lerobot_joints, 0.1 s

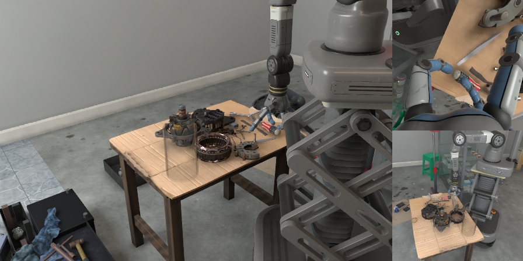R joints 59 83 101 0 -4 0, 172 -248 60, 0 0 -100, 51 -86 0, 22, tips 0 -20 110, 96 0 109, 0 16 109, -96 0 109. Torso joints 186. Camera 255 933 640, 15 -88 -45, -99 -15 -3
{"j1.pos": 58.5, "j2.pos": 83.4, "j3.pos": 100.5, "j4.pos": 0.5, "j5.pos": -3.7, "j6.pos": 0.5, "grip.pos": 17, "thumb_x.pos": 0.0, "thumb_y.pos": -19.6, "thumb_z.pos": 110.2, "index_x.pos": 95.8, "index_y.pos": 0.0, "index_z.pos": 108.7, "middle_x.pos": 0.0, "middle_y.pos": 15.8, "middle_z.pos": 109.5, "ring_x.pos": -95.8, "ring_y.pos": 0.0, "ring_z.pos": 108.7, "t1.pos": 185.7}

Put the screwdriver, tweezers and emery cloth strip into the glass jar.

{"j1.pos": 58.5, "j2.pos": 86.9, "j3.pos": 96.6, "j4.pos": -0.6, "j5.pos": -2.8, "j6.pos": 2.0, "grip.pos": 18, "thumb_x.pos": 0.0, "thumb_y.pos": -18.6, "thumb_z.pos": 111.2, "index_x.pos": 96.8, "index_y.pos": 0.0, "index_z.pos": 108.8, "middle_x.pos": 0.0, "middle_y.pos": 18.8, "middle_z.pos": 111.5, "ring_x.pos": -96.8, "ring_y.pos": 0.0, "ring_z.pos": 108.8, "t1.pos": 185.7}
